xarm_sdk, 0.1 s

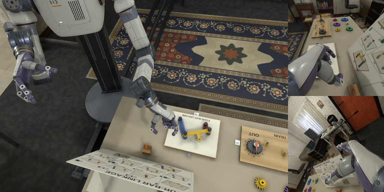R 553 -35 431, 55 81 -21, 82 -57 -7, 96, tips 15 -12 123, 21 106 124, 4 106 125, -13 107 122, -28 104 102. L 638 350 117, 55 -12 -83, -22 -98 0, 38, tips 15 -10 116, 15 -83 120, 6 -44 74, -10 -40 66, -21 -39 60. Base. Camera 1022 315 949, -58 -3 -82, 9 99 -10
right.set_servo_cartesian([553.1, -35.2, 431.3, -162.3, -77.1, 37.9])
right.set_gripper_position(850)
right.move_thumb(14.9, -12.0, 123.1)
right.move_index(21.1, 105.6, 124.2)
right.move_middle(3.9, 106.3, 125.3)
right.move_ring(-12.5, 106.7, 121.6)
right.move_little(-28.2, 104.4, 102.2)
left.set_servo_cartesian([638.3, 350.2, 117.1, -179.9, -34.1, -12.7])
left.set_gripper_position(338)
left.move_thumb(15.4, -10.3, 115.9)
left.move_index(14.7, -83.3, 119.6)
left.move_middle(6.2, -43.5, 74.1)
left.move_ring(-9.6, -39.9, 65.8)
left.move_little(-20.9, -39.1, 59.7)
base.move(0.0, 0.0, 0.0)

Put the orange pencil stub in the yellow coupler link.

left.set_servo_cartesian([643.7, 324.2, 116.4, -179.9, -34.1, -12.6])
left.set_gripper_position(214)
left.move_thumb(16.5, -22.6, 106.4)
left.move_index(16.3, -74.2, 107.3)
left.move_middle(6.1, -43.6, 73.9)
left.move_ring(-9.6, -39.8, 65.7)
left.move_little(-21.4, -39.1, 58.9)
